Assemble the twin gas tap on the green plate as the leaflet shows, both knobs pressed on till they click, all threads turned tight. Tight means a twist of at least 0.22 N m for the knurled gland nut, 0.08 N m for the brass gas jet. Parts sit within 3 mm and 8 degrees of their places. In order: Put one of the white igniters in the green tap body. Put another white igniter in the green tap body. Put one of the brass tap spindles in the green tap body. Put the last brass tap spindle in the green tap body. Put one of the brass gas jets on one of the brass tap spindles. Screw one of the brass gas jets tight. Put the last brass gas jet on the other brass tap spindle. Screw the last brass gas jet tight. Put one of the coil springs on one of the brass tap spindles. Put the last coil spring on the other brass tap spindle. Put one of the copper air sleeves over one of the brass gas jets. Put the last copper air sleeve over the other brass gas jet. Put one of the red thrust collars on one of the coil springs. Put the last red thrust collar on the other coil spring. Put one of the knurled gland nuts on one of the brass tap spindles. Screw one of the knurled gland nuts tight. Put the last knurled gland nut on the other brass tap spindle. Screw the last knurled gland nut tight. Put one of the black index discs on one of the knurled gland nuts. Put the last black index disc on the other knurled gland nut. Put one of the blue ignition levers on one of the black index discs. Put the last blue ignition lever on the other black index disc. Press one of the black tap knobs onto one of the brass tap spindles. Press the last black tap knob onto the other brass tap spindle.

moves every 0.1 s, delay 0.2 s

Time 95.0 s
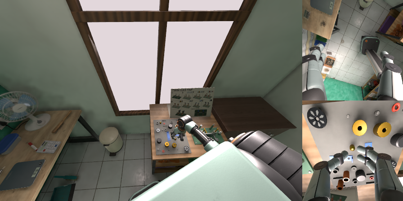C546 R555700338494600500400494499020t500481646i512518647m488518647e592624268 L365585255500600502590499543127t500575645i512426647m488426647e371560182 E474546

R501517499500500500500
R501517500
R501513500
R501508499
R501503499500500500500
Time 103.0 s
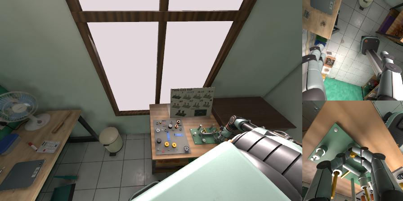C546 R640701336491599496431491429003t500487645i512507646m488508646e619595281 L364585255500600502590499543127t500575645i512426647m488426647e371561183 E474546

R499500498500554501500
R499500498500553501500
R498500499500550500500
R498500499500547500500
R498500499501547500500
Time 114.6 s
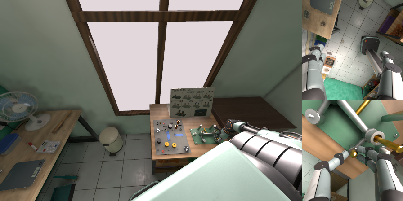C546 R639701335504600505555494583019t500482646i512518646m488518646e624589275 L364585255500600502590499543127t500575645i512426647m488426647e371561183 E474546

R502499499500452500500
R502499499500452500500
R502499500500450500500
R501499500500450500500
R501499500500450500500
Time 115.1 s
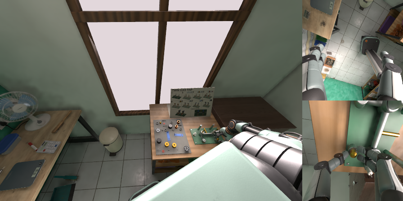C546 R640701335498600506466494594019t500482646i512518646m488518646e624589275 L364585255500600502590499543127t500575645i512426647m488426647e371561183 E474546

R501500500500448500500
R501499500500449500500
R501499500500447500500
R501499501500446500500
R500499501500445500500
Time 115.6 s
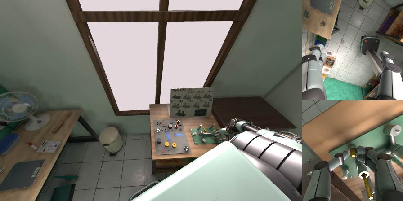C546 R640701335494600501401494516019t500482646i512518646m488518646e622592278 L364585255500600502590499543127t500575645i512426647m488426647e371561183 E474546

R499499501500444500500
R499500500500445499500t500503500i500498501m500499501
R499499500500452499500t500506500i500496501m500496501
R500499500500462500500i500495500
R500499500500478500500t500506500i500494500m500494500
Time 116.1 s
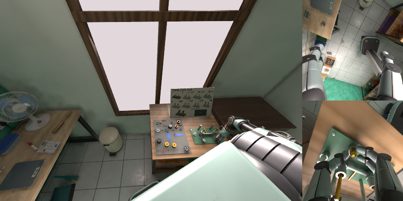C546 R640701336496600495428494431017t500483646i512517647m488518647e620594280 L364585255500600501590499543127t500575645i512426647m488426647e371560183 E474546

Rt500506500i500494500m500494500
Rt500501500i500497500m500494500
R500499499500502501500t500500499i500500499m500494499
R499499499500503501500t500504498i500496498m500498499
R500499499501506500500t500510496i500492497m500496497
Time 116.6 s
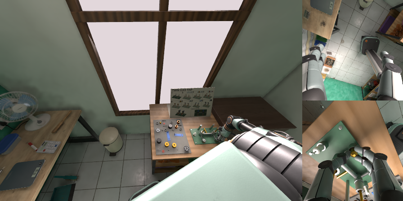C546 R640701336497600494448493415007t500487646i512512648m488510647e619595280 L364585255500600501590499543127t500575645i512426647m488426647e371560183 E474546

R501499499501520500500t500515494i500489496m500493496
R501499498500536500500m500492497
R501499498500548500500t500514494
R500499497500553500500t500515494i500488496
R500499497500555500500
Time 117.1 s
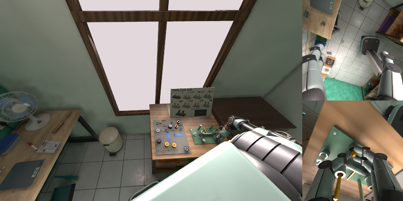C546 R640701336495600497414494450003t500490646i512511647m488507646e620594279 L364584255500600501590499543127t500575645i512426647m488426647e371560182 E474546

R499499497500556500500
R499499497500555500500i500488495
R498499497500554500500
R498499497500552500500
R497499498500551501500
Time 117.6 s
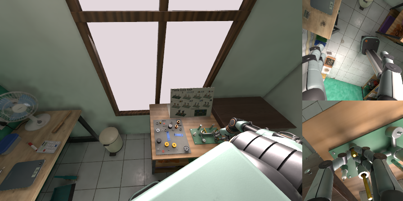C546 R641701335495600502413495548002t500490646i512511647m488507646e622591277 L364584255500600501590499543127t500575645i512426647m488426647e371561183 E474546

R497499498501549501500
R497499499501549500500
R497499499500549500500
R496499500500549500500
R497499500500548500500
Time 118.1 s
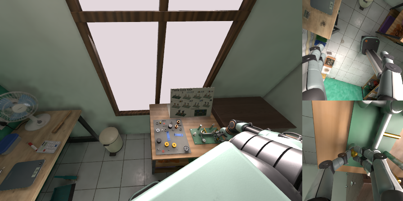C546 R640702335499600506488494599002t500490646i512511647m488507646e624589276 L364584255500600502590499543127t500575645i512426647m488426647e371561183 E474546

R497499501501550500500
R497499501501550500500
R497499502500551500500
R498499502500552500500
R498499502501553500500
